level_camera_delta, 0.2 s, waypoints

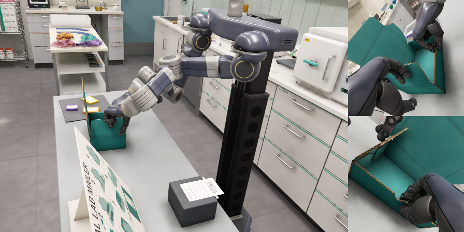R -193 609 1094, -5 100 -2, -92 -5 -38, 0, tips 15 39 124, 24 51 126, 3 50 124, -10 43 56, -22 41 51. L -181 548 936, -21 98 8, 70 21 -69, 40, tips 15 -21 124, 24 -78 126, 6 -73 125, -10 -40 66, -21 -39 59. Base. Camera 1519, 3 46 89, 100 -7 0

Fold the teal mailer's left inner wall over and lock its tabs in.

R500500500500500500500t503535481i493476487m503488493r500500500l500500500 L490508518500518500502t500500501i500499500m500500500r500500499l500500501 B500500500
